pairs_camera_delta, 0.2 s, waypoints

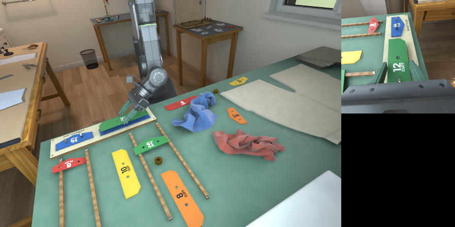R -201 12 783, -66 75 12, -46 -52 72, 54. Base. Camera 1302, -8 -79 -61

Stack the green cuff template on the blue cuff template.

position x=+0 y=+7 z=+6 grip=-8
